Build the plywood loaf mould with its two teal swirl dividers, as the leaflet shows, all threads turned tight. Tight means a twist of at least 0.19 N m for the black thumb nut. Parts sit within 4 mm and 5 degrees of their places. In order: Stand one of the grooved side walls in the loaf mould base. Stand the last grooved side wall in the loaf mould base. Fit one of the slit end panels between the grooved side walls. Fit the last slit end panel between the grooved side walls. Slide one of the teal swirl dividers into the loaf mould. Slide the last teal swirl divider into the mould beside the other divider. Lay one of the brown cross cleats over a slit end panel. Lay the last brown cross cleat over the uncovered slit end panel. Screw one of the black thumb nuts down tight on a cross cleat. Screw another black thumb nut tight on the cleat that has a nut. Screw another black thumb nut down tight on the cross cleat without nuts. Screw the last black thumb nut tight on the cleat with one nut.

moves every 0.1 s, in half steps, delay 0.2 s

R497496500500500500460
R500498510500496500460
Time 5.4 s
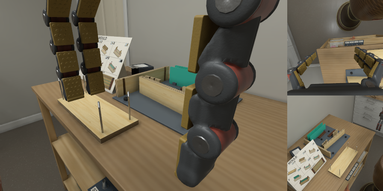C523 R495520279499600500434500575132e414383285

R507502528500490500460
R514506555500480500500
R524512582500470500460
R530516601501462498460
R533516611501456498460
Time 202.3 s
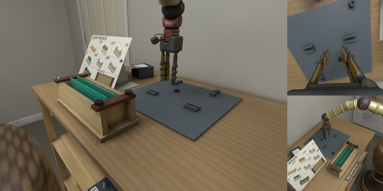C523 R529557426499600500443500582042e483433347

R535516543503448500500
R526510532503458500500
R517504520501472498500
R509502511501484498500
R505500506501490498500
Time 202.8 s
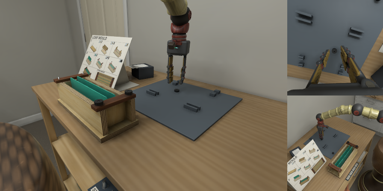C523 R539563438499600499411500545042e489450355

R504498501503494500500
hold
hold
hold
hold
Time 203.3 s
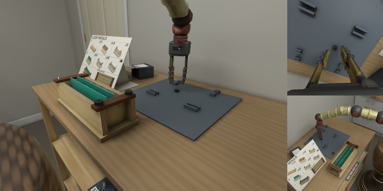C523 R541564441500600500407500536042e490454356

hold
R500512497
R501530498
R501542496
R501540498
R498530496
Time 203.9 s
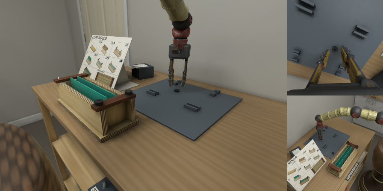C523 R541568441500600500407500536042e491456357

R498518496
hold
hold
hold
hold
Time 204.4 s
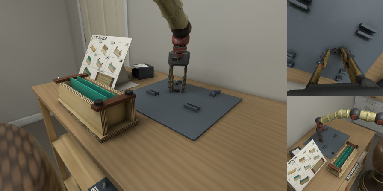C523 R541575441500600500407500536042e491461358

R500496497500500500460
R500496497500500500460
R498496496500500500460
hold
hold
R501496496500500500464
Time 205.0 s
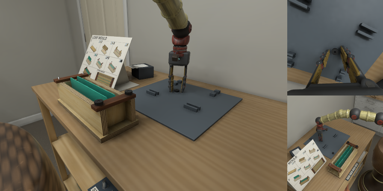C523 R541575441500600500407500536042e491461358

hold
hold
hold
hold
hold
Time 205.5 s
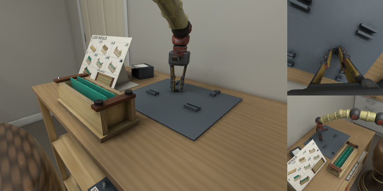C523 R541575441500600500407500536024e491461358

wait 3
R499496494
hold
hold
R498496496
hold
R498492496
R498474496
R498450496
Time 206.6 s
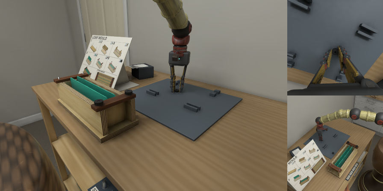C523 R541575441500600500407500536024e491461358

R495424496500498500500
R488414493500494500500
R466422492500480500500
R440442491500464500500
R415452490498450499500
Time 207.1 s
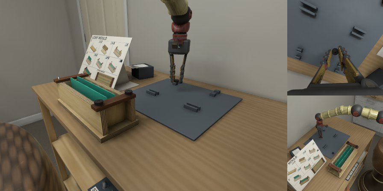C523 R540560440500600500406500533024e489451355

R401450490498442499500
R395446488499438502500
R396446486499436502500
R396448486499434502500
R397448489499436502500
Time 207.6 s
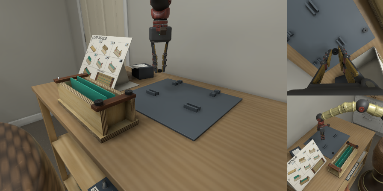C523 R516547439501600500401501484024e476432351

R395448488499436502500
R395448488499436502500
R395446488499436502500
R395448488499436502500
R401458487499438502500
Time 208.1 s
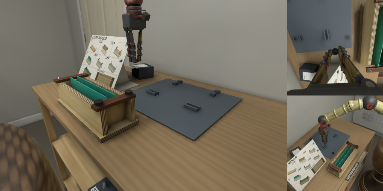C523 R488534436501600500427501432024e461418345

R405472487499442502500
R404498489499442502500
R400520491500440500500
R397532489500436500500
R395532488500436500500
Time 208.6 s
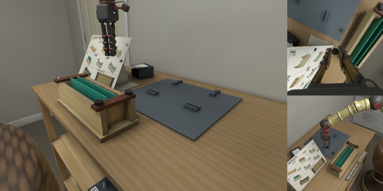C523 R462528434500600500474500403024e448410341

R396532486499436502500
R399530488500438503500
R411524489502446501500
R428520490502456501500
R450512491500468503500
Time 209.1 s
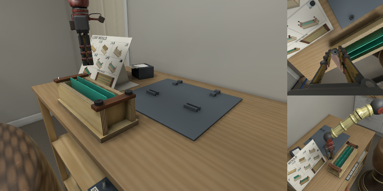C523 R435538432501600499531499405024e436411342

R469508495500480503500
R482502497500490500500
R490500497500494500500
hold
R498496496
